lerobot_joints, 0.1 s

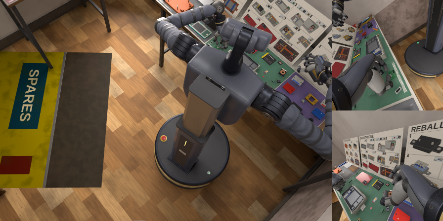R joints 15 67 -15 115 99 -46 32, 486 -219 958, -8 79 -61, 99 11 0, 26, tips 16 18 106, 16 76 108, 6 44 75, -10 40 66, -21 39 59. L joints 36 48 -40 103 94 -89 -57, 413 196 817, -14 3 -99, 17 98 0, 5, tips 18 -33 106, 18 -62 108, 6 -44 74, -10 -40 66, -21 -39 60. Torso joints 641. Base. Camera -596 -141 2164, 33 22 -92, 62 -79 4
{"right_j1.pos": 14.9, "right_j2.pos": 66.6, "right_j3.pos": -14.8, "right_j4.pos": 115.1, "right_j5.pos": 98.6, "right_j6.pos": -45.6, "right_j7.pos": 32.2, "right_grip.pos": 28, "right_thumb_x.pos": 16.4, "right_thumb_y.pos": 18.3, "right_thumb_z.pos": 106.4, "right_index_x.pos": 16.2, "right_index_y.pos": 75.7, "right_index_z.pos": 107.7, "right_middle_x.pos": 5.7, "right_middle_y.pos": 44.0, "right_middle_z.pos": 74.5, "right_ring_x.pos": -10.1, "right_ring_y.pos": 39.8, "right_ring_z.pos": 66.2, "right_little_x.pos": -21.1, "right_little_y.pos": 39.4, "right_little_z.pos": 59.2, "left_j1.pos": 35.8, "left_j2.pos": 47.8, "left_j3.pos": -40.2, "left_j4.pos": 103.1, "left_j5.pos": 94.1, "left_j6.pos": -88.8, "left_j7.pos": -57.4, "left_grip.pos": 5, "left_thumb_x.pos": 17.8, "left_thumb_y.pos": -32.5, "left_thumb_z.pos": 106.3, "left_index_x.pos": 18.3, "left_index_y.pos": -61.8, "left_index_z.pos": 107.7, "left_middle_x.pos": 6.1, "left_middle_y.pos": -43.6, "left_middle_z.pos": 74.1, "left_ring_x.pos": -9.8, "left_ring_y.pos": -40.2, "left_ring_z.pos": 66.1, "left_little_x.pos": -21.2, "left_little_y.pos": -39.3, "left_little_z.pos": 59.6, "t1.pos": 641.3, "forward.pos": 0.0, "left.pos": 0.0, "turn_left.pos": 0.0}

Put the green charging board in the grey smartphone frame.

{"right_j1.pos": 14.9, "right_j2.pos": 66.6, "right_j3.pos": -14.8, "right_j4.pos": 115.1, "right_j5.pos": 98.6, "right_j6.pos": -45.6, "right_j7.pos": 32.2, "right_grip.pos": 28, "right_thumb_x.pos": 16.4, "right_thumb_y.pos": 18.3, "right_thumb_z.pos": 106.4, "right_index_x.pos": 16.1, "right_index_y.pos": 75.7, "right_index_z.pos": 107.7, "right_middle_x.pos": 5.7, "right_middle_y.pos": 44.0, "right_middle_z.pos": 74.5, "right_ring_x.pos": -10.2, "right_ring_y.pos": 39.9, "right_ring_z.pos": 65.9, "right_little_x.pos": -20.7, "right_little_y.pos": 39.4, "right_little_z.pos": 59.2, "left_j1.pos": 35.0, "left_j2.pos": 47.6, "left_j3.pos": -40.4, "left_j4.pos": 102.5, "left_j5.pos": 93.6, "left_j6.pos": -88.0, "left_j7.pos": -58.5, "left_grip.pos": 5, "left_thumb_x.pos": 17.8, "left_thumb_y.pos": -32.5, "left_thumb_z.pos": 106.3, "left_index_x.pos": 18.2, "left_index_y.pos": -61.9, "left_index_z.pos": 107.8, "left_middle_x.pos": 6.1, "left_middle_y.pos": -43.6, "left_middle_z.pos": 74.1, "left_ring_x.pos": -9.8, "left_ring_y.pos": -40.2, "left_ring_z.pos": 66.1, "left_little_x.pos": -21.3, "left_little_y.pos": -38.7, "left_little_z.pos": 59.3, "t1.pos": 641.3, "forward.pos": 0.0, "left.pos": 0.0, "turn_left.pos": 0.0}
